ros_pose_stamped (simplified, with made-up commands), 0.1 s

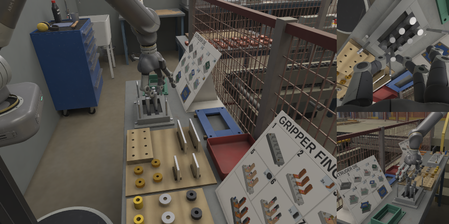R 582 92 992, 6 4 -100, 84 53 7, 10, tips 0 -17 175, 30 95 176, 0 16 177, -30 95 176. Base. Camera 340 -745 1427, 29 80 -53, 93 -36 -4
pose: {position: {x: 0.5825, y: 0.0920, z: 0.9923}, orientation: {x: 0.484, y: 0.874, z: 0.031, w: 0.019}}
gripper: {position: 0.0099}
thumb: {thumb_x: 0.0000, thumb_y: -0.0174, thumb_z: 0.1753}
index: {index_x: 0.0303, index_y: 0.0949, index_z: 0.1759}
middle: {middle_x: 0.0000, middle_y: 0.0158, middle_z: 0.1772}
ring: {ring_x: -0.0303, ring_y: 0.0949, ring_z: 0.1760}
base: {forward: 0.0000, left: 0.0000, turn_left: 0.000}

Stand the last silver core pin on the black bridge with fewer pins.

pose: {position: {x: 0.5827, y: 0.0911, z: 0.9892}, orientation: {x: 0.484, y: 0.875, z: 0.031, w: 0.019}}
gripper: {position: 0.0000}
thumb: {thumb_x: 0.0000, thumb_y: -0.0065, thumb_z: 0.1710}
index: {index_x: 0.0303, index_y: 0.0948, index_z: 0.1759}
middle: {middle_x: 0.0000, middle_y: -0.0011, middle_z: 0.1702}
ring: {ring_x: -0.0303, ring_y: 0.0948, ring_z: 0.1760}
base: {forward: 0.0001, left: 0.0000, turn_left: 0.000}
